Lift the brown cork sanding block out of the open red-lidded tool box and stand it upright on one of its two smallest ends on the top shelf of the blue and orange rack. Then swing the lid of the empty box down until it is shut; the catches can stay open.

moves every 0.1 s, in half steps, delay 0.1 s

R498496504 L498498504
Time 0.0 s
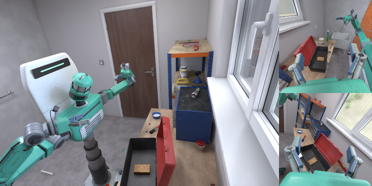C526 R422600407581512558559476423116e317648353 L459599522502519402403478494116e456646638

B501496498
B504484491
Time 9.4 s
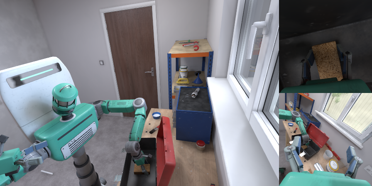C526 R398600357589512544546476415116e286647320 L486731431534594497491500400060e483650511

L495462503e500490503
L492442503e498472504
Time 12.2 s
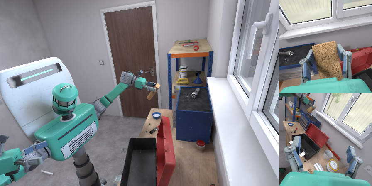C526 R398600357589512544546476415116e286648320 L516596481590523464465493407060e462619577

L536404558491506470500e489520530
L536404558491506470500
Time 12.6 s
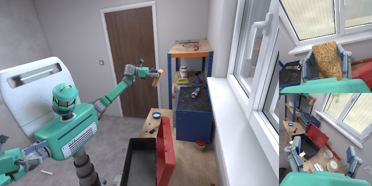C526 R398600357589512544546476415116e286648320 L524576492591501459459496409060e459622583

L535402556491506470500
L535404556491506470500
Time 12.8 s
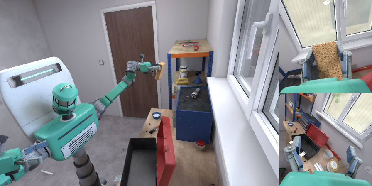C526 R398600357589512544546476415116e286648320 L528566498590490457456497410060e458623584

L532408553492506471500e503504500
L529418548492504474500e505502497
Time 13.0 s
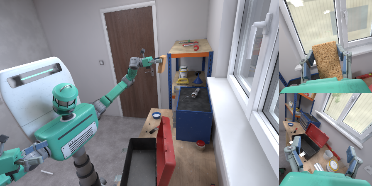C526 R398600357589512544546476415116e286648320 L531559502588482456455499411060e458623585

L524428542492504479500e504498492
L519440533495504482500
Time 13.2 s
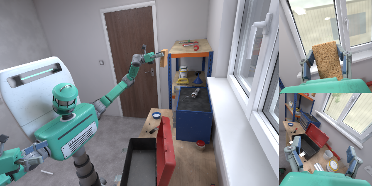C526 R398600357589512544546476415116e286648320 L535549507585472455453501412060e458623584

L511452526495502486500
L506470515
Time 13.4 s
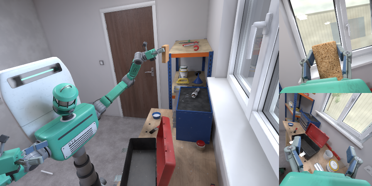C526 R398600357589512544546476415116e286648320 L536545510583468454452502412060e458623584

L500488507
hold
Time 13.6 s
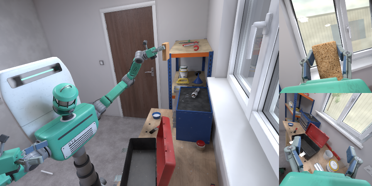C526 R398600358589512544546476415116e286648320 L537543511582466454452502412060e458622583

hold
hold
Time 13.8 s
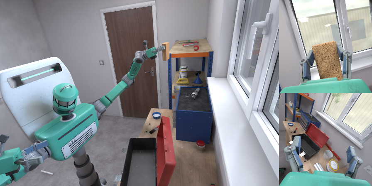C526 R398600358589512544546476415116e286648320 L537543511582466455452502412060e458622583

hold
L496498501
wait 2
L497496500
hold
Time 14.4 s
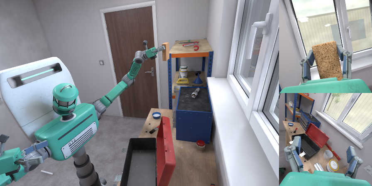C526 R398600358589512544546476415116e286648320 L537543511582466454452502412060e458622583

hold
B500502500
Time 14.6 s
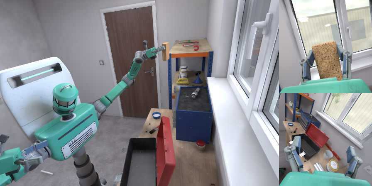C526 R398600357589512544546476415116e286648320 L537543510582466455452502412060e458622583

B499508502
L498498504 B497516504
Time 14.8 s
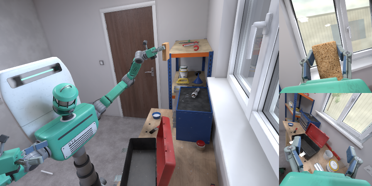C526 R398600358589512545546476415116e287648321 L537543511582466455452502412060e458622585

B494525506
B493534508
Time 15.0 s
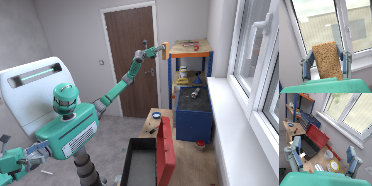C526 R400601361588512545547476415116e290647325 L537542515583466455453502412060e459622590

B491543510
L507502520500502500500 B490549512
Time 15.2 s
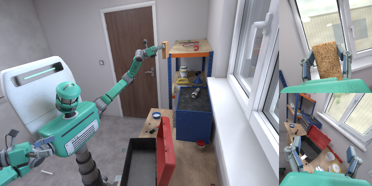C526 R404600371588512547548476416116e295647332 L539543527583466457455502411060e459623600

L504502512 B488555513
B488560514
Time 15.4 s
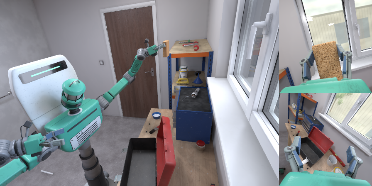C526 R410600384587512548550476417116e301646342 L543543543584466458456502410060e460623614

B487564516
B486567517
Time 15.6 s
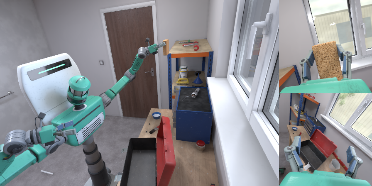C526 R414600395586512550551476417116e304647348 L544543556585466459457502410060e461623621

B485569517
B484571517
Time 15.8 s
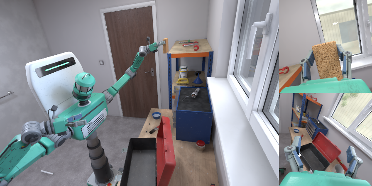C526 R422600414584512552554476419116e315647367 L547543579586466461460502409060e461622645

B484572518
B485571517
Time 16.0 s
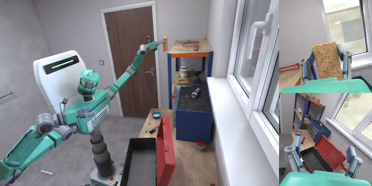C526 R428600431583512554556476420116e321647381 L548543598587466464462502408060e461622662

B486569517
B486566516
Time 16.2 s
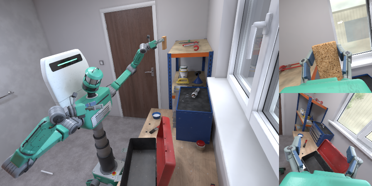C526 R433600447582512556557476422116e328648394 L549543618588466466464502407060e461622679

B486562516
B488557514
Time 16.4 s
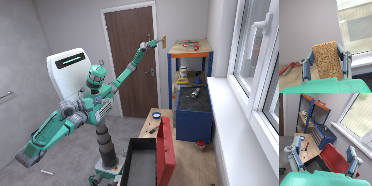C526 R438600462580512558559476423116e333648407 L550543635588466468466502406060e460622694

L493494500 B490551512
B491544510
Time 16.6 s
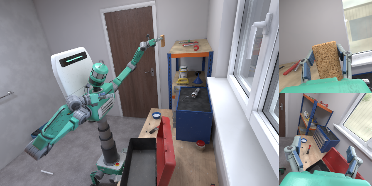C526 R441600475579512560561475424116e338648417 L550543651589466469468502405060e459622707

B492537509
B494529507
